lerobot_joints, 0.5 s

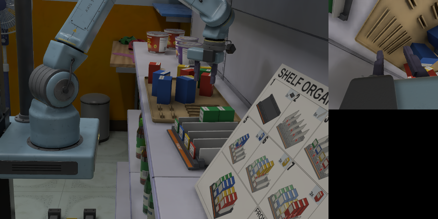R joints -38 27 -53 103 4 73 80, 524 -12 121, 0 0 -100, -83 56 0, 41. Torso joints 541. Base. Camera 251 -1193 413, 11 94 -31, 99 -10 6
{"j1.pos": -37.5, "j2.pos": 27.0, "j3.pos": -53.4, "j4.pos": 103.1, "j5.pos": 3.9, "j6.pos": 73.0, "j7.pos": 79.5, "grip.pos": 57, "t1.pos": 540.9, "forward.pos": 0.0, "left.pos": 0.0, "turn_left.pos": 0.0}

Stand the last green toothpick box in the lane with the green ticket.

{"j1.pos": -42.9, "j2.pos": 29.2, "j3.pos": -40.5, "j4.pos": 94.4, "j5.pos": -1.2, "j6.pos": 75.9, "j7.pos": 59.4, "grip.pos": 57, "t1.pos": 541.7, "forward.pos": 0.0, "left.pos": -0.1, "turn_left.pos": 0.0}
